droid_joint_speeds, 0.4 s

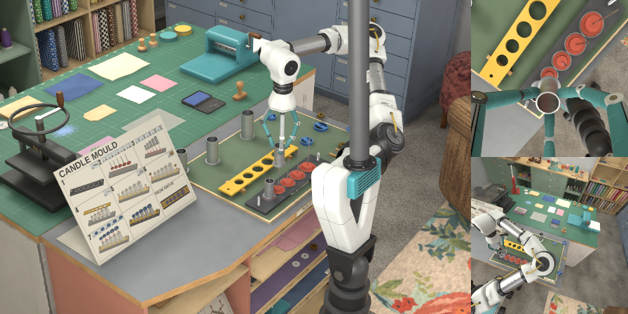R joints 135 46 -101 121 -59 92 63, 360 -111 1049, 0 0 -100, -98 -17 0, 28, tips 0 -22 198, 16 10 198, -18 10 199. Torso joints 255. Base. Camera -770 1438 2275, 54 -64 -55, -76 -65 1

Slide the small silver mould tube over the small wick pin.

[-0.04, 0.01, -0.02, 0.05, -0.05, -0.05, 0.02, 0.92, 0.000, 0.000, 0.000, 0.000, 0.000, 0.000, 0.000, 0.000, 0.000, 0.000, 0.000, 0.000, 0.000]
